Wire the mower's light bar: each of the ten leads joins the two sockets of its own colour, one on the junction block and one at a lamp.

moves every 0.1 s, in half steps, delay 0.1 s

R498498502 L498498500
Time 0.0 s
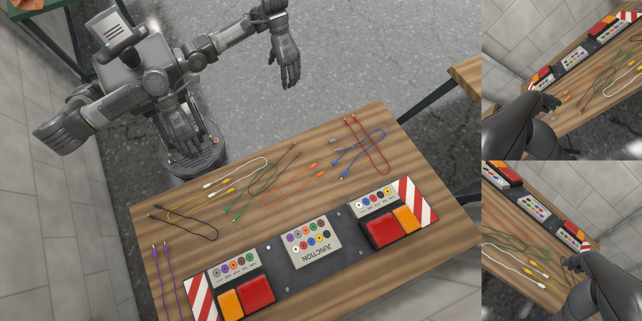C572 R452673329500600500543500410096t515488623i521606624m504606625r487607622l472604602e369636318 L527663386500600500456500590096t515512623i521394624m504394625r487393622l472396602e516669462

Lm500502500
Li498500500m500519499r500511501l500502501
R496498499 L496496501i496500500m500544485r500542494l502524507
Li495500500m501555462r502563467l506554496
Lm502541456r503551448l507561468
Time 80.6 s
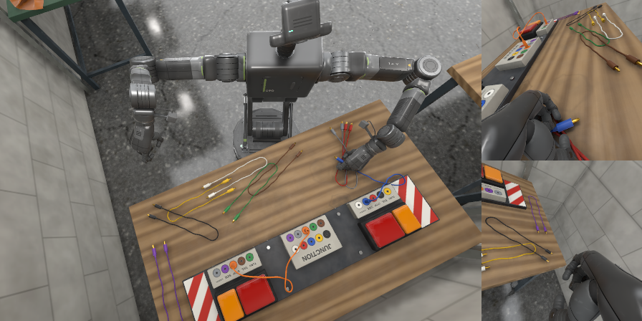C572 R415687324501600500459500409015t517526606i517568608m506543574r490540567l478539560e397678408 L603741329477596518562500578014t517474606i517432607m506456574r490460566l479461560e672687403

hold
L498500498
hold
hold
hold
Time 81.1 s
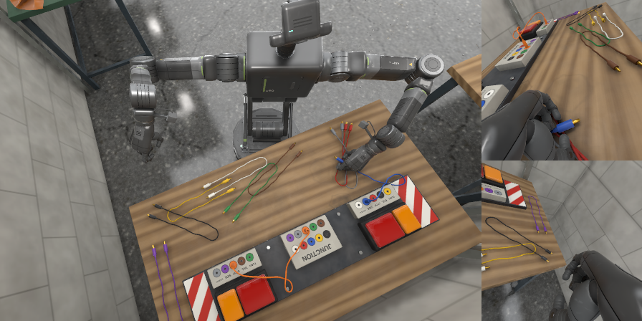C572 R415687324500600500459500409015t517526606i517568608m506543574r490540567l478539560e397678408 L603741329477596518562500578014t517474606i517432607m506456574r490460566l479461560e672684402

hold
Lt501495500i501505500
hold
Li500505500
Lt500498500i500505500
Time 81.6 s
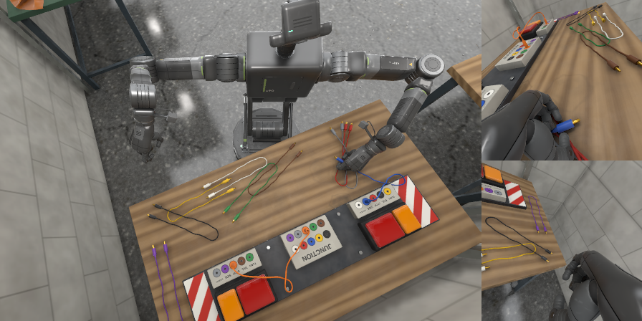C572 R415687324500600500459500409015t517526606i517568608m506543574r490540567l478539560e397678408 L603741329477596518562500578009t518471607i518435608m506456574r490460566l479461560e672684403

Li500505500
Lt500499500i501505500
Lt500497500i501505500
Lt500496500i501505500
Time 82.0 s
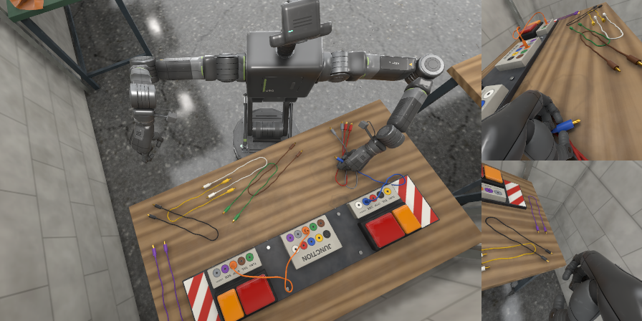C572 R415687324501600500459500409015t517526606i517568608m506543574r490540567l478539560e397678408 L603741329477596518562500578004t518468607i518441608m506456574r490460566l479461560e672684403

Lt500500499i500501500
Lt501490494i502510494m500500499r500500498l500499498
Lt503479486i504519485m500500497r500500497l500500497
Lt504472481i506524479
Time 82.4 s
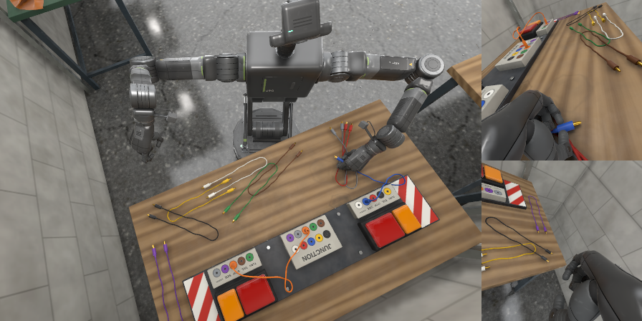C572 R415687324501600500459500409015t517526606i517568608m506543574r490540567l478539560e397678408 L603741329477596518562500578001t518467606i520443608m506456573r490460565l479461559e672684403

Lt503473481m500500497r500500497l501500497
Lt503474482i506525480m500500497r500500497
Lt502478486i505522484m500500497r500500497l501499497
Lt501482489i504519487m500500497r500500497
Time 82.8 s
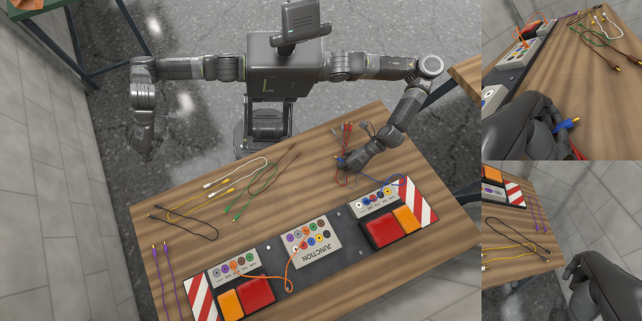C572 R415687324500600500459500409015t517526606i517568608m506543574r490540567l478539560e397678408 L603741329477596518562500578000t518465606i518443608m506456570r490460562l479461556e672684403

Lt501487492i503516490m500500497l500500498
Lt501488493i503515491m500500497r500499497l500500498
L500496500m500500497l500500498
L500490500
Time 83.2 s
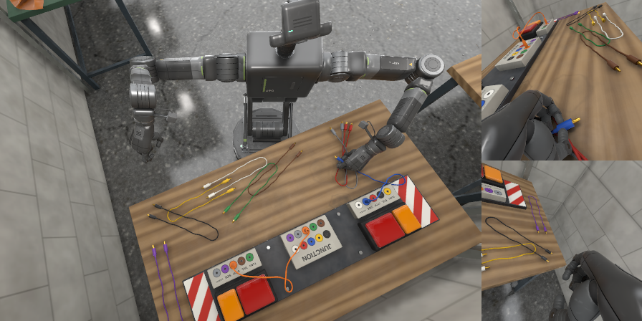C572 R415687324500600500459500409015t517526606i517568608m506543574r490540567l478539560e397678408 L603741329477596518562500578001t518465606i519443608m506456566r491460558l479460553e672684403

L500480500t501487493m500499498r499499499l500499499
L500468502
L500456502
L500446500r500499499l500499499
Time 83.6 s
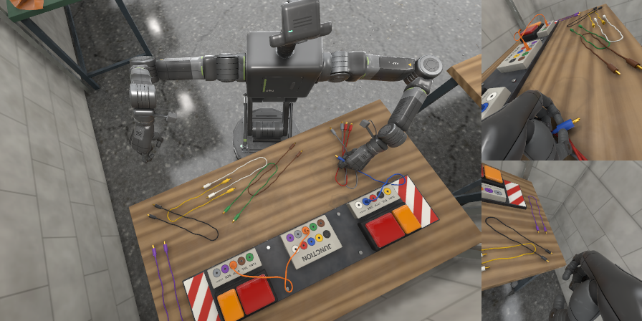C572 R415687324501600500459500409015t517526606i517568608m506543574r490540567l478539560e397678408 L603738329477596518562500578001t518466606i518443608m506455563r490459557l479459551e672687403

L502436500
L502426500
L500416500
L500406500
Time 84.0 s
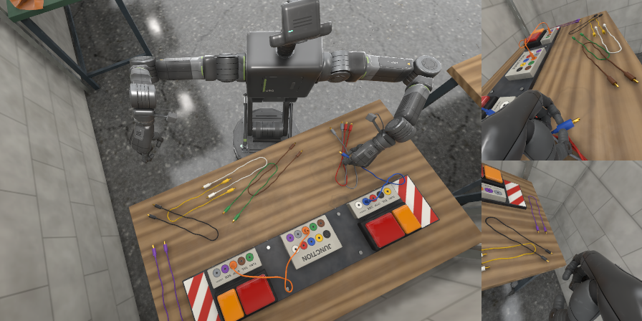C572 R415687324500600500459500409015t517526606i517568608m506543574r490540567l478539560e397678408 L603725329477596518562500578001t518466606i518443608m506455563r490458556l478458551e672687403

L500404502
L500406502
L500426500
L500462500
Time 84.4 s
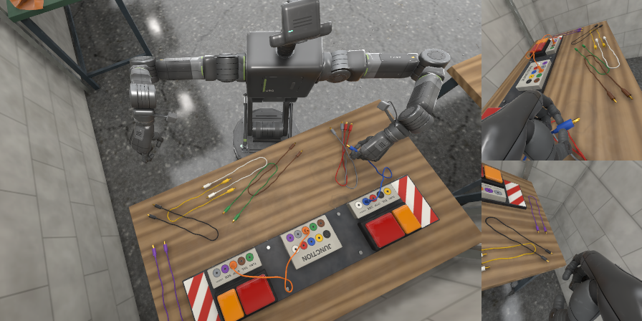C572 R415687324500600500459500409015t517526606i517568608m506543574r490540567l478539560e397678408 L603706329477596518562500578001t518466606i518443608m506455563r490458556l478458551e671676402

hold
hold
hold
hold
B500499499
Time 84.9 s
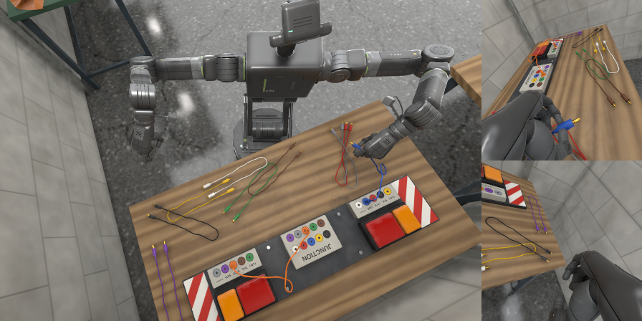C572 R415687323500600500459500409015t517526606i517568608m506543574r490540567l478539560e397678408 L603701329477596518562500578001t518466606i518443608m506455563r490458556l478458551e671672402

B503496490
B507489474
B511482456
B514477443
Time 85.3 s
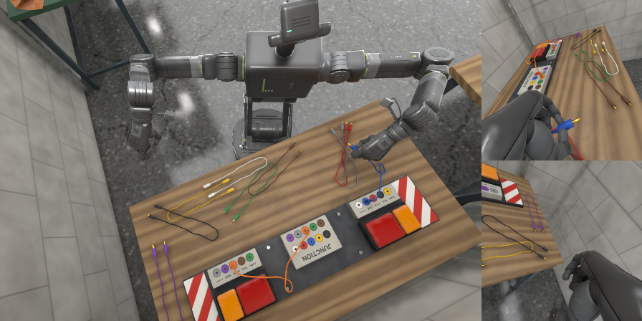C572 R408686328500600500454500411015t517526606i517568608m506543574r490540567l478539560e392678415 L597702324477596519566501575001t518466606i518443608m506455563r490458556l478458551e665672391

B516473434
B517471431
B517472433
B515475439
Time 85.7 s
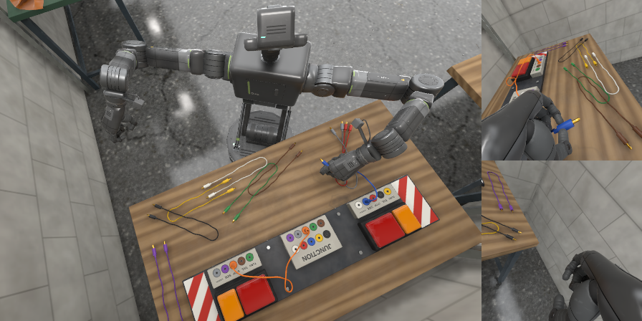C572 R382687345501600500440500420015t517526606i517568608m506543574r490540567l478539560e383678431 L567702310482596523578500563001t518466606i518443608m506455563r490458556l478458551e649672367

B512480450
L506498503 B509486464
Lt500487494i503515490r500499500 B504493482
hold
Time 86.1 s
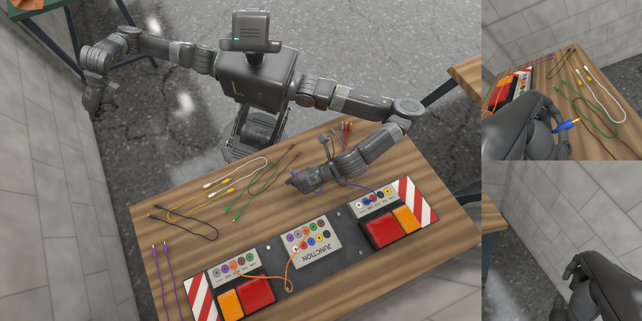C572 R361687365501600500428500430015t517526606i517568608m506543574r490540567l478539560e376678450 L539701301486596525587500550001t518466606i518443608m506455563r490458556l478458551e629672344

hold
hold
hold
hold
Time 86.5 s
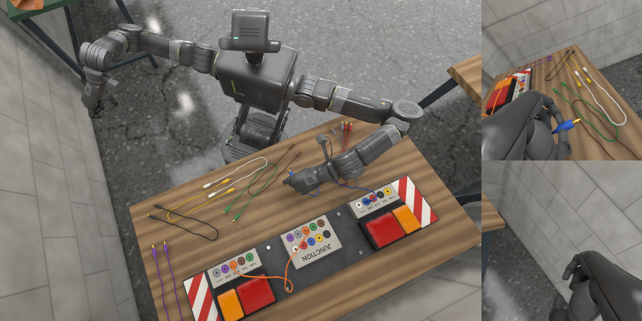C572 R363686365500600500428500430015t517526606i517568608m506543574r490540567l478539560e376678450 L540701301485596525587500550001t518466607i519444608m506455563r490457556l478458551e629672345

hold
hold
hold
hold
L504480486492502497500
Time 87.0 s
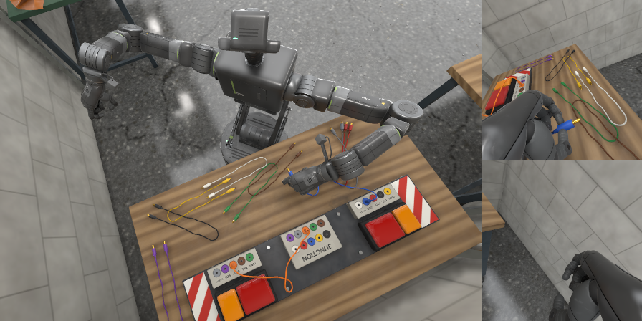C572 R362687365500600500428500430015t517526606i517568608m506543574r490540567l478539560e376678450 L539701301485596525587500550001t518466607i519444608m506455563r490457556l478458551e629672344

L508462471485506492500
L511462461476508487500
L511474459470510484500
L514484457468510484500
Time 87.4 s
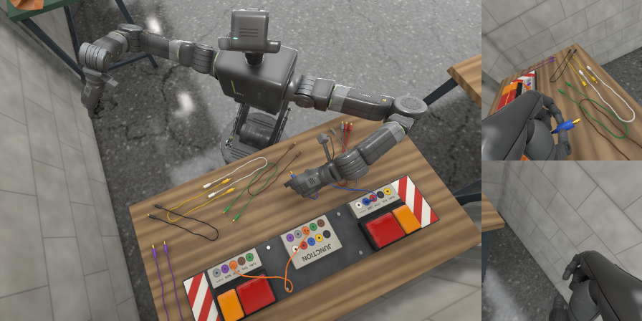C572 R362687365500600500428500430015t517526606i517568608m506543574r490540567l478539560e376678450 L541696295493599514589500546001t518466607i519444609m506455563r490457556l478458551e627663344

L514488455466510483500
L516492456466510485500
L514494455466512485500
L516498456465512487500
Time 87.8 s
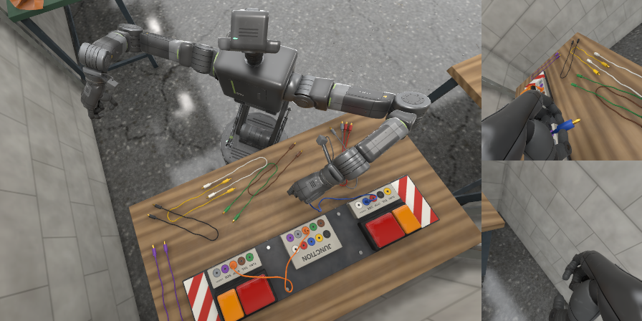C572 R362687365500600500428500430015t517526606i517568608m506543574r490540567l478539560e376678450 L545694285504599490592500539001t518466607i519444609m506455563r490457556l478458551e625659344

L516500456465510487500
L516502456465510487500
L514502455465510489500
L516506454465510489500
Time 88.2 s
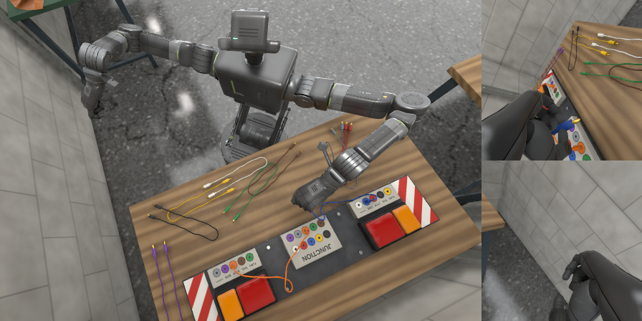C572 R362687365500600500428500430015t517526606i517568608m506543574r490540567l478539560e376678450 L548694274512593466595500532001t518466607i519444609m506455563r490457556l478458551e626661344

L516508454465510489500
L516512454465510489500
L516514454465512491500
L518516454463512493500
